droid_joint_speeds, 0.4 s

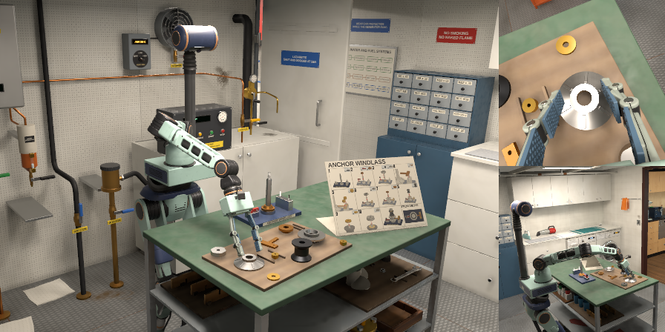R joints 48 72 62 71 101 -42 29, 769 -211 932, 54 -7 -84, -11 -99 1, 61. Torso joints 393. Base. Camera 1873 -1194 1640, -72 64 -28, 66 75 3

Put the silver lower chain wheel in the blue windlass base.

[-0.01, 0.04, -0.03, 0.00, -0.03, 0.04, 0.02, 0.56, 0.000, 0.000, 0.000, 0.000]
